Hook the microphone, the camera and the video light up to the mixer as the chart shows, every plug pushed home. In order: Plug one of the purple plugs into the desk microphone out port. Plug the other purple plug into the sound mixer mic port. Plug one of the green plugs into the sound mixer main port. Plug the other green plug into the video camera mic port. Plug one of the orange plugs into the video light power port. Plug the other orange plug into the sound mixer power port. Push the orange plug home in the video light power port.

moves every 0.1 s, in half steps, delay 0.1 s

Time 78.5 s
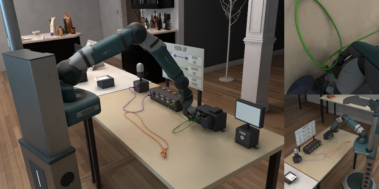C521 R568660563571565473459570559001t518535607i518557609m507545563e492538541

R511498504
R511498504
R513496505
R517496508
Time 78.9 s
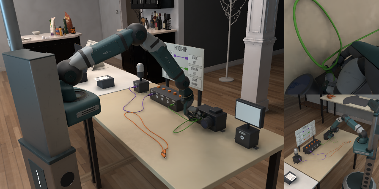C521 R569660563571565473459570559001t518535607i518557609m507545563e492538541

R521496508502502499500
R522496510
R522496510
R518498507
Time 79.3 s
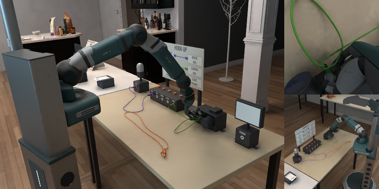C521 R571660564571565472459569559001t520535607i519557609m507545563e493540541

hold
hold
R504498500
R494500496
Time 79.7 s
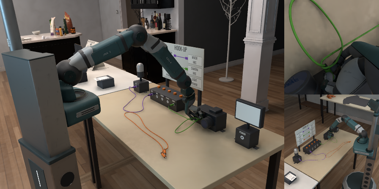C521 R571660565571565472459569559001t520535607i519557609m507545563e493540541

R493500494
hold
Rt501523485i505478483m500501499
hold
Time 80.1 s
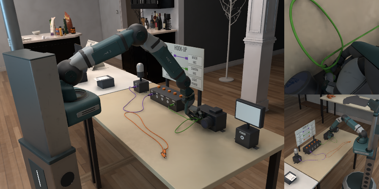C521 R571660564571565473460570560000t519535607i518557610m507545563e492539541

hold
Rt501516490i504484488m500499503
R497502499t500504496i501497495m500499506
Rt499495499i500506498m500498508
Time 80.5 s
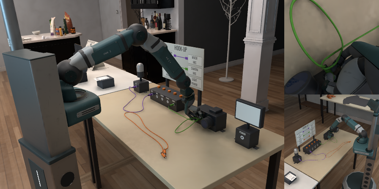C521 R571660564571565472460570560000t519536607i518557610m507545564e492539541

R498500501t499493500i500508498m500500505
Rt499492501i499508500
R499498503t499496501i499504500m499500504
R493494503500498500500t500499500i499500500
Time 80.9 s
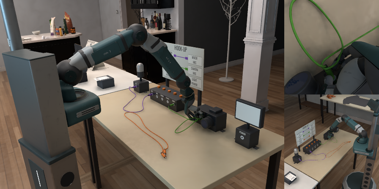C521 R571660564571565472460569560011t518529607i518565607m507544570e492539541

R484488503t500501500i500499500
R470474502500498500500
R459460500500498500500
R450446489502502499500
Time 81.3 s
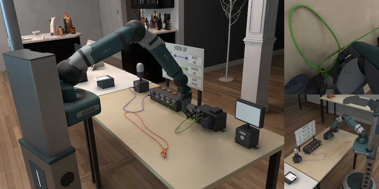C521 R566656565572565474459569559010t518529607i518565608m506543574e490535541

R445440473504508498500
R444450450512524497500
R444466430519542494500
R442484416527558491500
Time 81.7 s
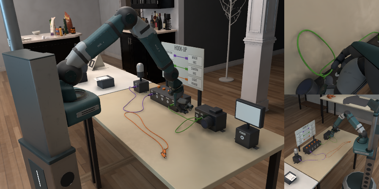C521 R554645558570564469469567568010t518529607i518565608m506543574e483520538

R442498412534566488500
R442504410537568484500
R442506412539566483500
R444510409539566485500
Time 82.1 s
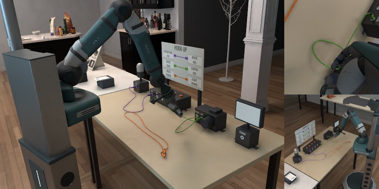C521 R541644539558568455512548587010t518529607i518565608m506543574e478512529

R445512408541566484500
R445514408540566487500
R445516408541566489500
R447518407541566493500
